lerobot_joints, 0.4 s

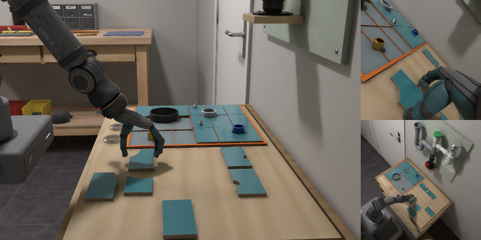R joints 60 16 46 136 4 -4 -23, 437 -57 42, 1 0 -100, 100 1 1, 60, tips 13 3 104, 18 75 105, 3 76 105. Torso joints 482. Base. Camera 482 -928 406, 5 95 -31, 100 -6 0
{"j1.pos": 59.6, "j2.pos": 16.0, "j3.pos": 46.2, "j4.pos": 136.4, "j5.pos": 4.3, "j6.pos": -3.6, "j7.pos": -23.0, "grip.pos": 75, "thumb_x.pos": 12.9, "thumb_y.pos": 2.8, "thumb_z.pos": 104.3, "index_x.pos": 17.7, "index_y.pos": 75.2, "index_z.pos": 105.4, "middle_x.pos": 3.5, "middle_y.pos": 75.8, "middle_z.pos": 105.0, "t1.pos": 482.1, "forward.pos": 0.0, "left.pos": 0.0, "turn_left.pos": 0.0}

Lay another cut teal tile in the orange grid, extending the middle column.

{"j1.pos": 53.9, "j2.pos": 19.0, "j3.pos": 40.2, "j4.pos": 135.9, "j5.pos": 4.9, "j6.pos": -6.5, "j7.pos": -24.5, "grip.pos": 48, "thumb_x.pos": 12.9, "thumb_y.pos": 8.8, "thumb_z.pos": 104.3, "index_x.pos": 17.7, "index_y.pos": 70.2, "index_z.pos": 105.4, "middle_x.pos": 3.5, "middle_y.pos": 70.8, "middle_z.pos": 105.0, "t1.pos": 482.1, "forward.pos": 0.1, "left.pos": -0.1, "turn_left.pos": 0.0}
